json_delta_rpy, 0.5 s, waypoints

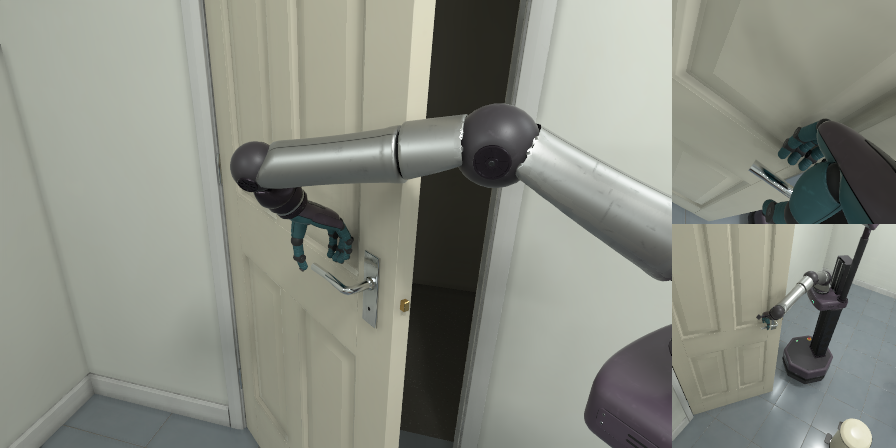R 593 312 1052, 1 -4 -100, 11 -99 4, 50, tips 15 15 125, 21 79 126, 4 80 125, -12 79 122, -27 81 109. Camera -94 657 1467, 80 -44 -41, -48 -87 0

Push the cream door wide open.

{"arm": {"position": {"x": -81.3, "y": 14.7, "z": 32.3}, "rotation": {"roll": -0.7, "pitch": -5.3, "yaw": 6.7}, "grip": 0.19, "thumb": {"thumb_x": 0.0, "thumb_y": 14.6, "thumb_z": 0.1}, "index": {"index_x": 0.0, "index_y": -16.2, "index_z": 0.1}, "middle": {"middle_x": 0.0, "middle_y": -15.9, "middle_z": 0.1}, "ring": {"ring_x": 0.0, "ring_y": -17.7, "ring_z": 0.1}, "little": {"little_x": -0.2, "little_y": -17.2, "little_z": 0.1}}}
